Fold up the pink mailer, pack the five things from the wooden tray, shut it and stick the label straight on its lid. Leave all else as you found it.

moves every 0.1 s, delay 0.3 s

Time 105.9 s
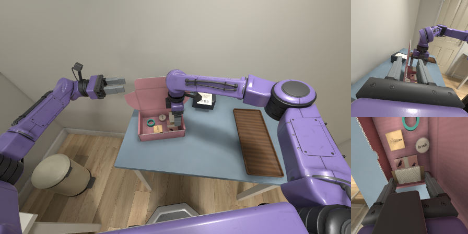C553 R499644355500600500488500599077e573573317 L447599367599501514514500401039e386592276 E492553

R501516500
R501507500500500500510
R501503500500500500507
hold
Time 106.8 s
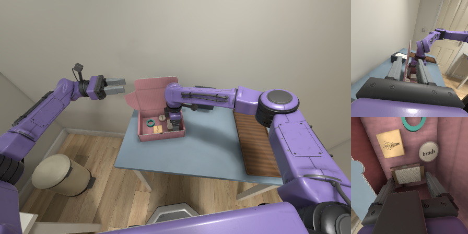C553 R499655355500600500487500599084e571579317 L447600367599501514514500401039e386593276 E492553

R501467500e506484500
R505448501500500501500e511477499
R513439501500500502500e520471496
R529441503499500505500e536476491
R546451505499500508496e552483484
R560460507498500510500e562492477
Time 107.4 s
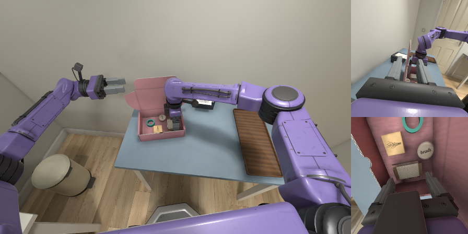C553 R499644355499600500487500599084e574572317 L447599367599501514514500401039e386592276 E492553

R564464510498500512478e561496473
R556461518498500514500e549498475
R542455527498500515482
R518451538498500515500
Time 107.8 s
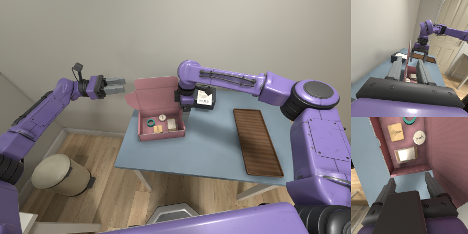C553 R513628357491600499487499599066e592568311 L447600367599501514514500401039e386593276 E492553

R496450544498500514487
R483456542498500512500
R481466534499500509500
R487478522500500506500
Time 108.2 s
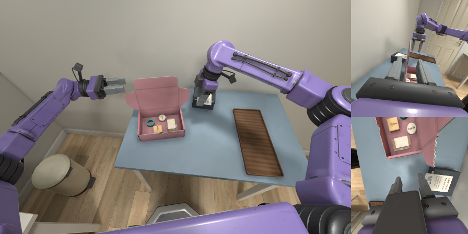C553 R525614366474597497487499599032e596566308 L447599367599501514514501401039e386593276 E492553

hold
hold
hold
hold
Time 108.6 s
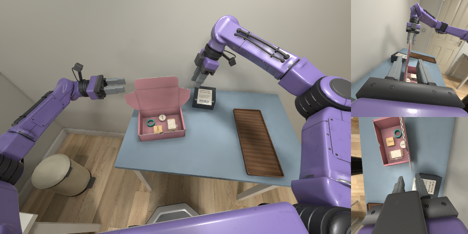C553 R521603376465594496487500599031e589563312 L447600367599501514514500401039e386593276 E492553

hold
R497509499e499507502 L509500501
R493518499e498510502 L519500502
R489530498e497514503 L530500503500501500500
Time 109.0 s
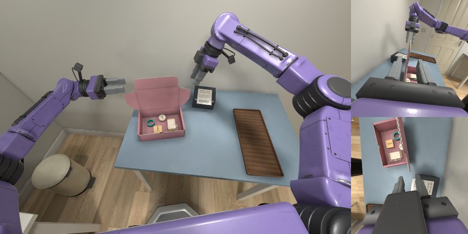C553 R520603377464593496487499599031e589563312 L447600367599501514514500401039e386593276 E492553

R486535499e496516503 L536500505
R487535498e496515503 L534500505500501500500
R489528498e497512502 L529500504
R493518499e498509501 L518500502
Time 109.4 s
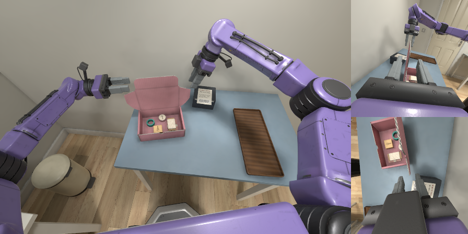C553 R517610376465593496487500599031e588567313 L455599368599501513513500401039e388593278 E492553

R496509499500500500469 L510499500500500500461
hold
hold
hold
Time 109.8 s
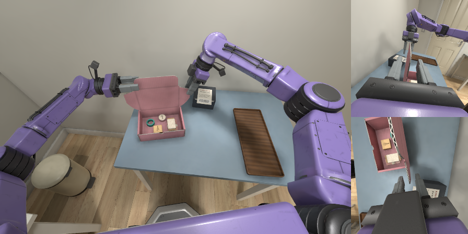C553 R514617376465593496487500599027e587570313 L462599369599501513513501401039e391593280 E492553

hold
hold
hold
hold
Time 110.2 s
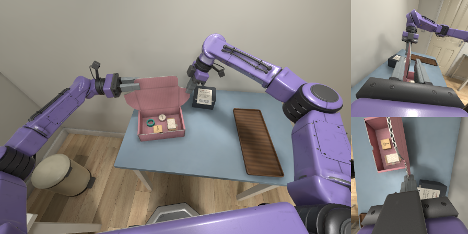C553 R514618376465593496487500599002e587570313 L463599369599501513513500401002e391593280 E492553

L500500500501500500500
L500501498510500501500
L500502494521500502500
L501503491534500504500
L501505488543501505500
L501507487548501506500e497516489
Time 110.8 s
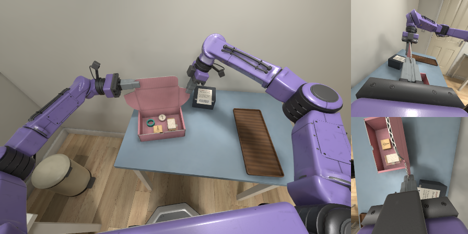C553 R514618376465593496487500599002e587570313 L463599369599501513513505401002e390594279 E492553

L501509488551501506500
L501511489552501506500
L501513490553501506500
L501514491553501506500
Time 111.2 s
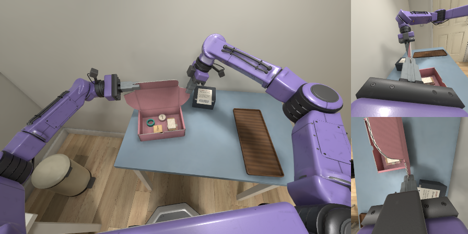C553 R514618376465593496487499599002e587570314 L463600365599501513511549413002e388598276 E492553

L500515493552501507500
L500515495552501507500
L500515497551501507500e503508498
L500514498544501506500e502505499
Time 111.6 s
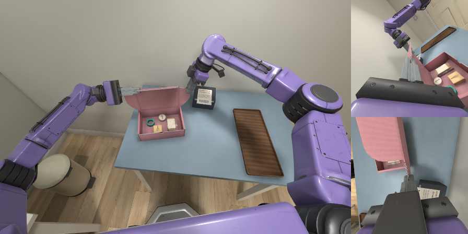C553 R514618376465593496487499599002e587570314 L464604362599500513506589455002e388603273 E492553

L500511499534501504510
L500504499512501502505
L499498499491500499507
L497493499472500497500
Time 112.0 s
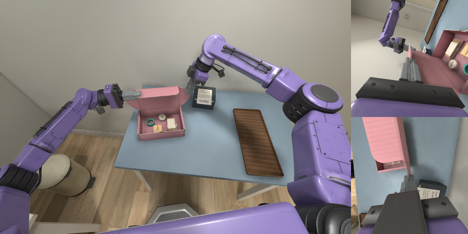C553 R514618376465593496487499599002e587570313 L464608361599500513499600506004e389605272 E492553

L493489500460500495515
L481487500453500494500e490483499
L470486499454501495500e489482498
L460487496469508502500e496481506
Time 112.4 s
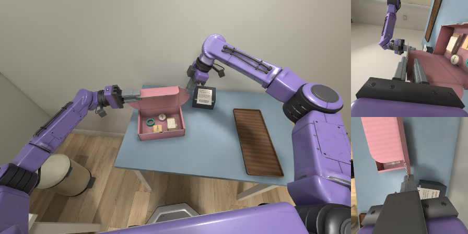C553 R514618376465593496487499599002e587570313 L463608361599500513500600497032e388602273 E492553

L458489493490516510500
L465492492510523516500
L474495492524527519500
L481497492532529520500
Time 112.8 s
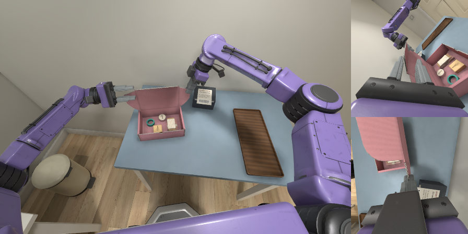C553 R514618376465593496487499599002e587570313 L454603360600503508501589454033e386596274 E492553

L483498492536530520497
L483499493537531520500
L483500494538531520500
L485500497538531520500e517478515
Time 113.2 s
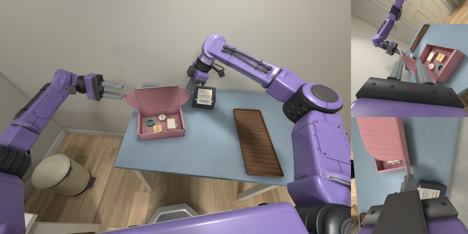C553 R514618376465593496487500599002e587570313 L445602358596524484473594480033e393588284 E492553

L487501500538530519500
L492501505538530518500
L496502509538529518500e504488503
L500502513539529517500e501492501
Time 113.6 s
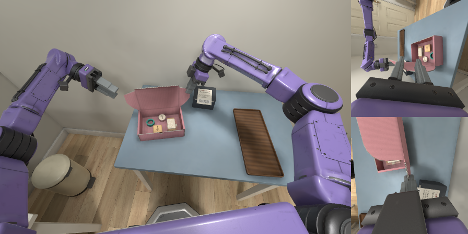C553 R514618376465593496487499599002e587570313 L440602356579553470455584531030e398580289 E492553

L503502516539528516500e499500499
L505501518539528516500e498504499
L505501519538527515500e494506495
L505500517533524513500e494507495
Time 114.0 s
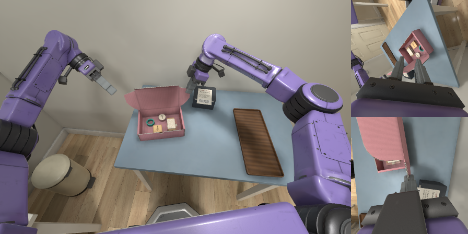C553 R514618376465593496487499599002e587570313 L438602359557579476459552575030e399577290 E492553

L504500514527519511500e493507494
L502500509517512507500
hold
hold
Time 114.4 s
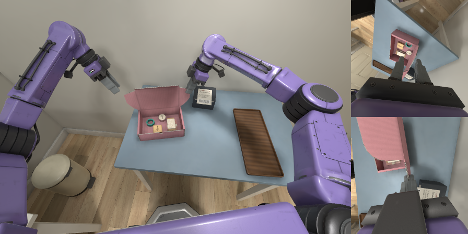C553 R514618376465593496487499599002e587571313 L440603365539592497480512597030e398579289 E492553

L500500500
hold
hold
L504508500
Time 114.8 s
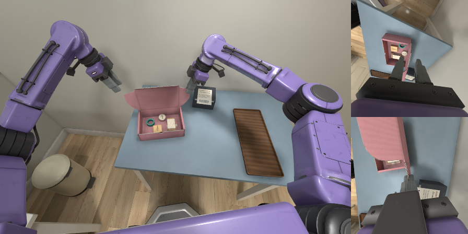C553 R514618376465593496487500599002e587570313 L440603366535594504487500599030e397580289 E492553

L507518501
L511530503501501500500
L513536504
L513535503e506520501
L511528502
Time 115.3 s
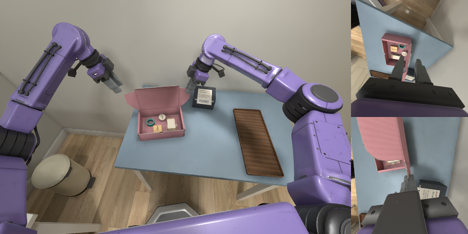C553 R514618376465593496487499599002e587570313 L442606367535594504487500599030e397582289 E492553

L507518501
L503509501500500500470
hold
hold
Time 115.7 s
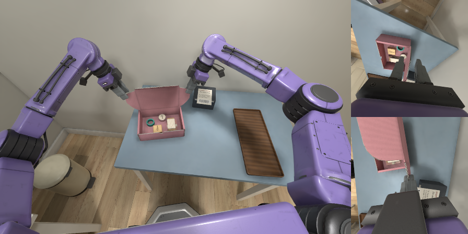C553 R514618376465593496487500599002e587570313 L446617367535593505488499599030e399587288 E492553

hold
R500500499500501500500 L501500499500499500500
R500500497501507501500 L501500497501494500500
R499500494502514501500 L502501494502487500500
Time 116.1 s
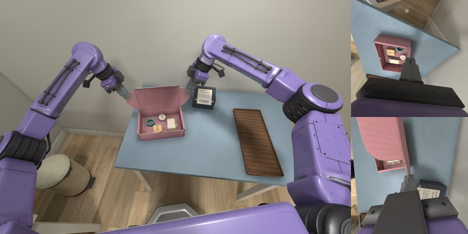C553 R514618376465593496487500599002e587570313 L446618368535593505488499599002e399588289 E492553

R499500490504524502500 L504501489503477500500e479508482
R499501486504532502500 L505501486504468499500e475509478
R497501484504537503500 L507502484505463498500e475508477
R496502482504539503500 L508502484505461498500e477504478
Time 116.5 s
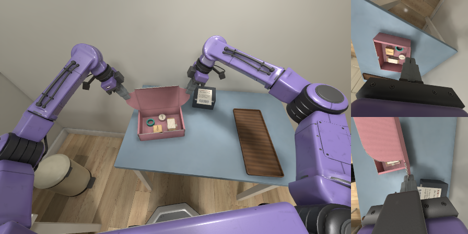C553 R514618375464593503500497600002e591570312 L446618366534593511476497597002e396589286 E492553

R495502482504540504500 L510503484505460497500e481502481
R493502483504540504500 L511503485505460497500e486499486
R492502484504540505500e503490497 L512503486504460496500e492499492
R490502486503540505500e496490501 L512503488504460496500e497499497
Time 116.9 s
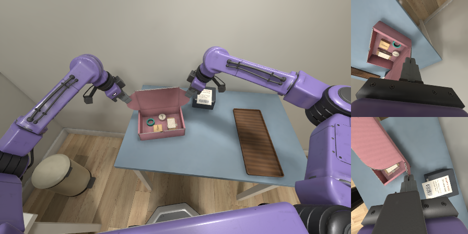C553 R514618370466591523541493591002e599566307 L448618361527592530438493578002e388591278 E492553

R490502488502540505500e490489505 L513503490503460495500e503498504
R489502489502540506500e484487508 L514503492504461495500e507498508
R488503489504539507500e481488509 L514504492506461494500e510499510
R488505489507538508500e479489510 L514505492508462493500e510501510
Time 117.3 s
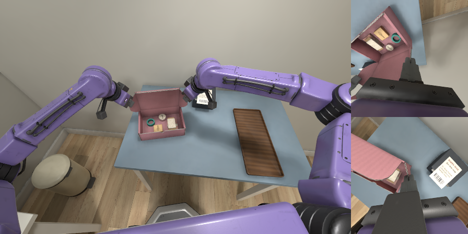C553 R511619365476589540577493563002e599563306 L452619357514589544410493543002e386590276 E492553

R488506488510537509500e476491511 L514507491512463493500e511505509
R490509486514534510500 L513510489516466493500e511510507
R494515483522525510500 L510516485523475495500
R498521480529515509500 L507522481531485498500
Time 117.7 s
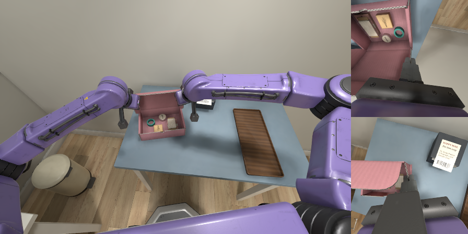C553 R507621361489584554597498524002e593560309 L456620355498584554400497501002e389590279 E492553

R500526479535507507500 L504528479536493501500
R501528480536502506500e480532512 L502530479536498502500
R501525484531500504500e482535511 L501526483531500503500
R501519488523499503500e486533507 L501520487523501502500
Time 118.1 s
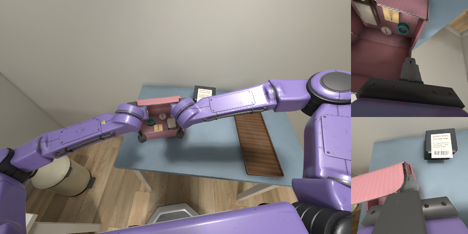C553 R506626355495563577600505503002e587561313 L459626350486563576402504479002e389597277 E492553

R501511492514500502500 L501512492514500501500
Le500505499
L500503498502500500500
R500500500
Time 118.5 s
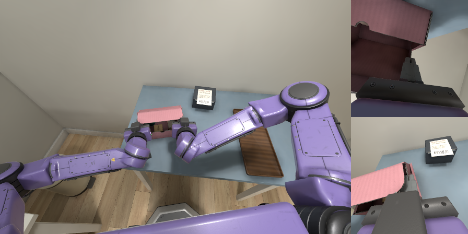C553 R506633351492538592600507505002e582572315 L460633345485538591402507481002e388603272 E492553

hold
hold
L500500499500500500514
hold
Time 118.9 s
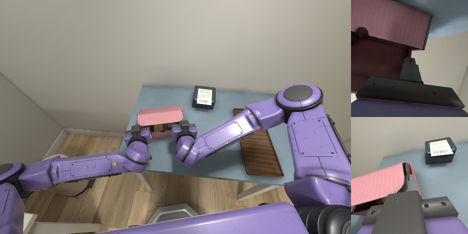C553 R506634350493536593600508505002e582573315 L460634344485536592402508481002e388603272 E492553

hold
hold
L501497493
L503492481
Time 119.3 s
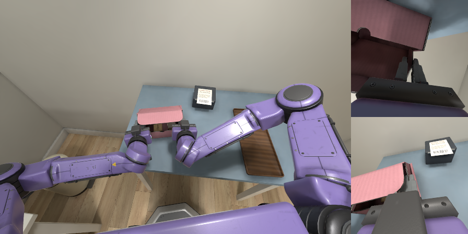C553 R506634350493536593600508505002e582572315 L460634344485536592402507481016e388603272 E492553

L496490477497504503500
L482491484491512508500
L466495500484521514503
L453499514480527517500
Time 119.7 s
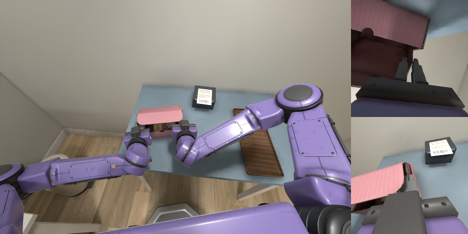C553 R506634350493536593600508505002e581572315 L460632340486536592402507482016e387603271 E492553

L452499520477531519506
L458495520476534520500e475454462
L477485513475536520505e488463481
L500475502475537520500e499468503
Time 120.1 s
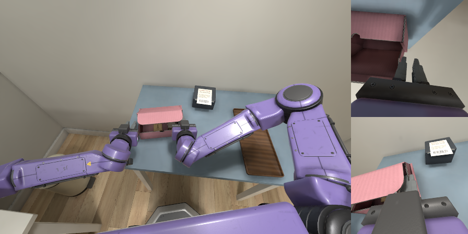C553 R506634350493536593600507505002e582573315 L448632342501553585401488509022e373585260 E492553

Re500501501 L521468492474537521505e509468523
L534464485474538522500e518467537
L540463481473538523506e527465547
L543463480473538523500
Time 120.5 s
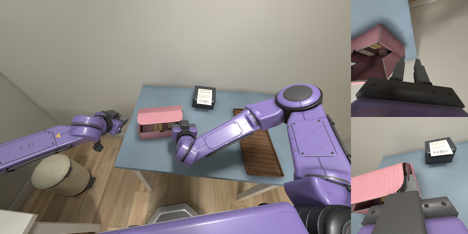C553 R506634350493536593600507505002e582573315 L444626344515576563417475550032e371574257 E492553

L548469484474535521506
L556478492478530518500
L563489501483523515500e566477557
L567498507487518511500e569487551
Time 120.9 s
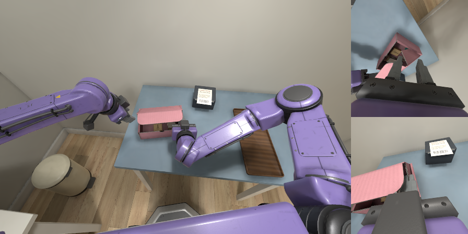C553 R506634350493536593600507505002e582573315 L457614339513594532451478585044e381562273 E492553

L568503510490514509500e573494545
L568506512491512507500e574498537
L560511511493510506500e568503529
L545520509495508504500e552510520
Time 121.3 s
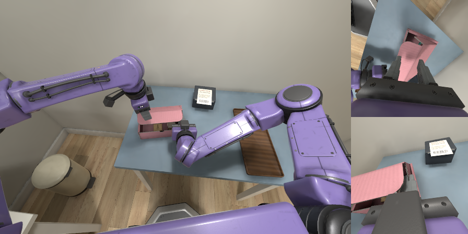C553 R506634350493536593600507505002e582573315 L477612340504599513475489596044e403556290 E492553

L528525506e531514512
L512525504499502501500e515515507
L504519502
hold
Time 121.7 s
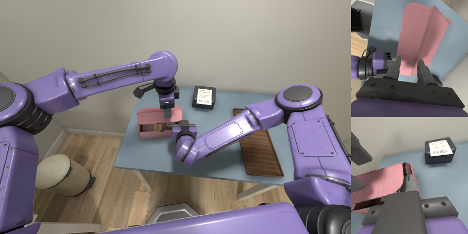C553 R506634350493536593600507505002e581573315 L493617344499600505485495599044e421558298 E492553

hold
hold
hold
hold
